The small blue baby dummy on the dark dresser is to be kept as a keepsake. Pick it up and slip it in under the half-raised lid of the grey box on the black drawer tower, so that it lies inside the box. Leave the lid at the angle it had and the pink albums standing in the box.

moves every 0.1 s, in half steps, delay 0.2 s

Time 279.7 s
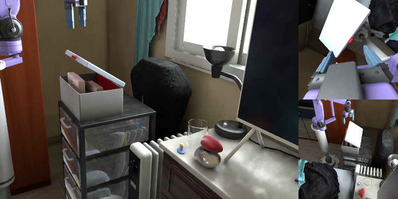C520 R423531551500600500478500402094e380457503

hold
R508502494
R519502485500500497500
R534506472500498494500
R549512458500496494497
R563518446500496492500
R573522442500496489496
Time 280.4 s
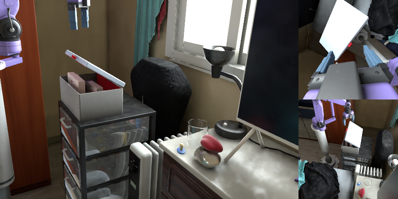C520 R429532546503600500479500402091e380457502

R577528437499494486500
R575534436498492485495
R574538435498492482500
R574542438498492482494
R573544439498492482500
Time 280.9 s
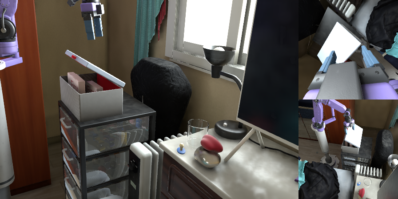C520 R449540530514599500485502401082e386458500

R571546438499492480494
R570548439499492480500
R568550441498492479494
R568550443498492479500
R568552443499492480495
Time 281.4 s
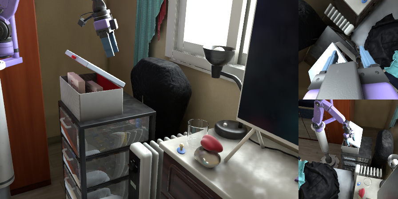C520 R469553513531595500493503400064e396461496

R568556443499492480500
R566556446499492480495
R563558446498492482500
R564560448498492482495
R566560449499494483500
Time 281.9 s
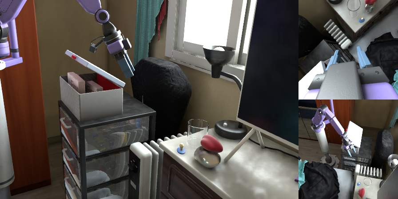C520 R485567499546589502500502400054e411469491

R564562448501494484497
R562564451499494486500
R562568454498494487500
R559570459500496492500
R558570461500498494500
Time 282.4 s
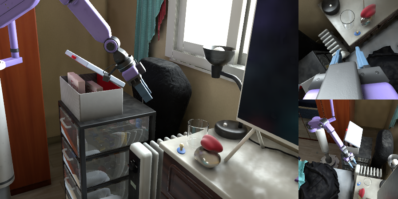C520 R505586483558581504507500400046e421490479

R559572465e536598479
R561574469e542598484
R556570475e539594490
R549562482501500499500e534586496
R539550493
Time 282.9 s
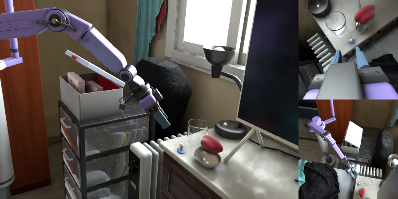C520 R521605472561579505509499400046e430518472

R528534502
R517518505
R507508501
hold
R500500503
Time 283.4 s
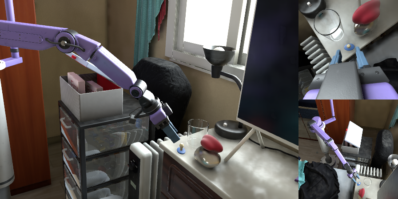C520 R529615471561579505509500400046e436535472

R500500503500500500496
R501504501
R504510498500500500493
R511518500500500500494
R520526499500500500493
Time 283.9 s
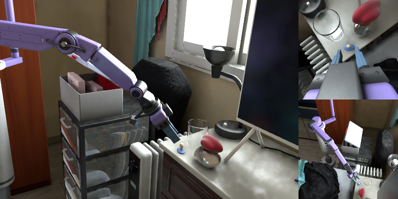C520 R529616471561579505509500400042e437535472

R523530502500500500495
R521528501500500500496
R518522501
R513518501
R509510502
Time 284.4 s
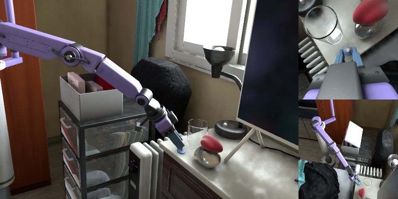C520 R534623471561579506509500400028e439546475

R504504501
hold
R499500499500500500493
hold
hold
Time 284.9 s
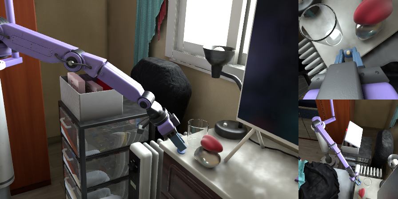C520 R536625471561579505509500400028e440551477

R500500500500500500493
hold
R500500500500500500494
hold
R500500500500500500494
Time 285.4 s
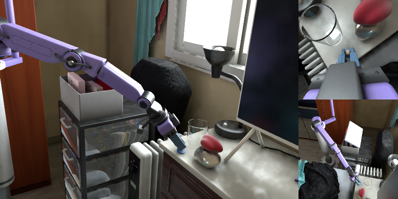C520 R535625471561579505509500400016e440550476

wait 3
Re506490503
Re510482504
Re512480505
Re513480507
R500494500
R499478501
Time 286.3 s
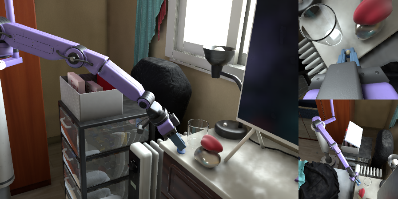C520 R535625471561579506509500400016e442547477

R494458500500502503500
R487438502500506506500
R473426503500514511500
R456420503502522515500
R441422508501526517500
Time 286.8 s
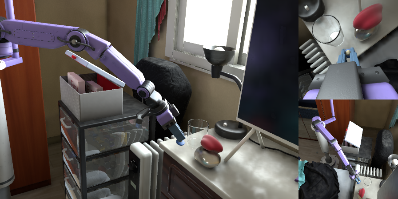C520 R533614471559580503505500400016e444534477

R427430511502524515500
R419438517503518511500
R412446519
R410456523501502499500
R409462525501498493500
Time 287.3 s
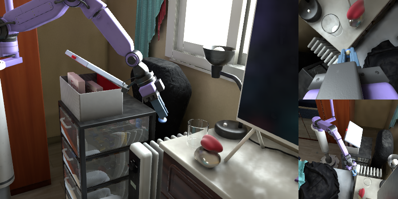C520 R515595474549587495486502401016e441500484

R410468526501496493500
R409474531502494491500
R407478534502492491500
R405480538504490493500
R407484542504486496500
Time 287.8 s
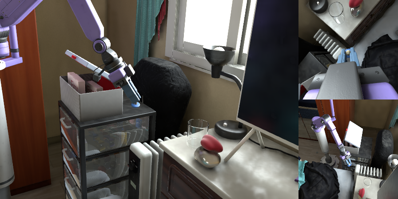C520 R490585481556583497489504401016e425481483

R406488546503480497500
R406492549504474498500
R410494553504468501500
R415496557501464501500
R419498558501464501500e461490507
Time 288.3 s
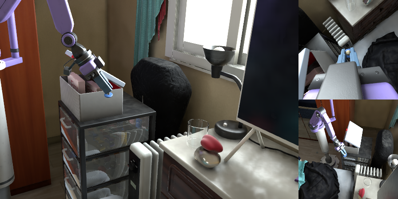C520 R464581493558581510507507401016e410472485

R425498561503464500500e455496505
R430500564503464500500e456498509
R436502569501464501500e462500514
R445502569501466501500e473500521
R459500563501472501500e481500523
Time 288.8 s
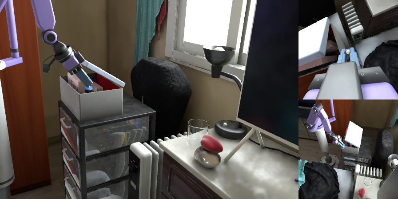C520 R443580509551581529540508409016e398469487

R472500548501482501500e487502518
R484502532500490500500
R495502514500494500500
hold
hold
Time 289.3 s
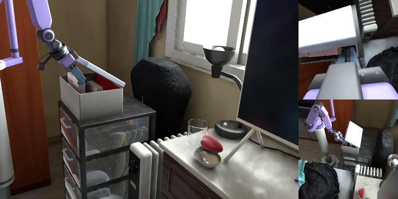C520 R434581522544581539556509418016e393469492

R501506501
R501514501
R503522506499500501500
R505528507
R505534507499500501500
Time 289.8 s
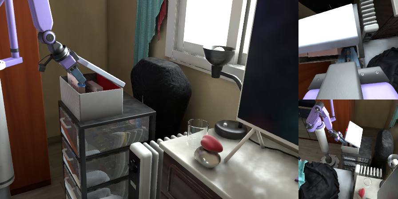C520 R434583523544581539556509418016e395470493

R505534507497500503500
R506534508499500504500
R505534507499498504500
R506534508497498506500
R506534508496498507500
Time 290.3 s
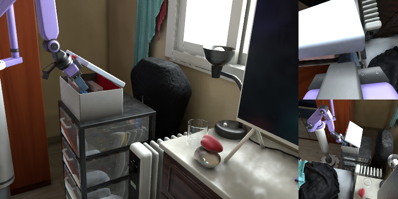C520 R436592525541583538556510418016e402477498

R505534510496498507500
R505532510496498507500
R506530508496498507500
R506528508496498507500
R503524506497498506500
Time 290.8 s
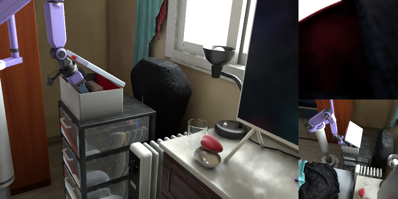C520 R437601527535586536557510419016e409484503

R502516504499498504500
R500508503
R501502501
hold
hold
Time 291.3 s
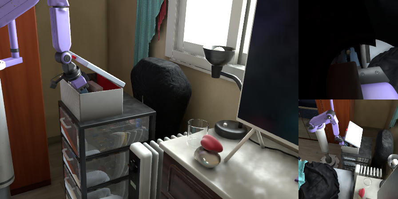C520 R438606529531588535558511419016e413488505

R500500500499500501510
R500500500499500501506
hold
hold
hold
hold
